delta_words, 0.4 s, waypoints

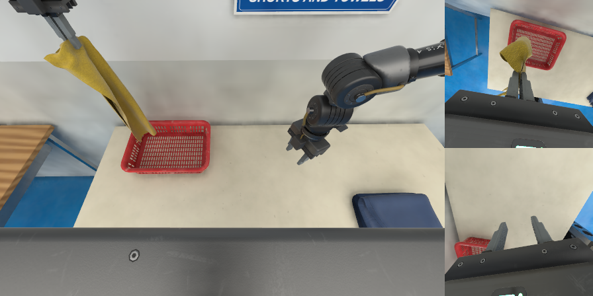R 249 498 286, 0 100 0, 41 0 -91, 50. L -393 229 469, 0 100 0, 100 0 1, 4. Base. Head 0 58. Camera 1599, 0 85 53, 100 0 0

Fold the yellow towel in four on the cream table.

R right 0 L right 23 near 1 tipaway 0 close 4 B500500500
